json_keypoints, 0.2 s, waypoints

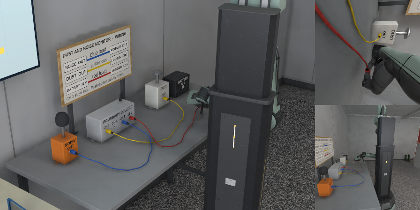R 309 333 39, 79 -17 -59, 19 98 -2, 2, tips 22 40 128, 24 70 131, 8 53 77, -13 50 70. Base. Camera -1868 -476 1120, 81 40 -42, 45 -90 0
{"arm": {"points": [214.5, 353.7, 109.5, 307.0, 322.4, 38.9, 311.4, 344.4, 38.4], "thumb": [21.9, 40.0, 128.1], "index": [24.0, 70.3, 131.3], "middle": [8.4, 52.6, 77.0], "ring": [-13.4, 49.9, 69.7]}, "base": [0.0, 0.0, 0.000]}

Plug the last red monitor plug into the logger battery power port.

{"arm": {"points": [226.4, 351.8, 118.0, 323.1, 336.0, 48.0, 323.8, 356.0, 47.4], "thumb": [23.9, 54.0, 122.1], "index": [27.0, 55.3, 122.3], "middle": [8.4, 53.6, 75.0], "ring": [-13.4, 50.6, 67.7]}}
